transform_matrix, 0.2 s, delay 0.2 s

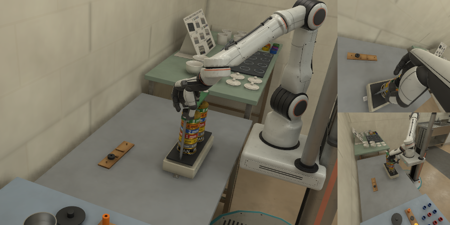R 434 231 1019, 4 -4 -100, 76 -64 6, 15, tips 25 41 155, 24 93 157, 9 62 105, -14 57 93, -30 55 84. Base. Camera 60 1488 1688, 29 -84 -45, -93 -37 9
matrix: 0.644 0.764 0.037 0.434 0.765 -0.643 -0.043 0.231 -0.009 0.056 -0.998 1.019; gripper: 0.015; thumb: 0.025 0.041 0.155; index: 0.024 0.093 0.157; middle: 0.009 0.062 0.105; ring: -0.014 0.057 0.093; little: -0.030 0.055 0.084
base: 0.000 0.000 0.000

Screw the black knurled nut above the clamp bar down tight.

matrix: 0.644 0.764 0.038 0.409 0.765 -0.643 -0.041 0.212 -0.007 0.056 -0.998 1.020; thumb: 0.024 0.041 0.155; index: 0.024 0.092 0.157
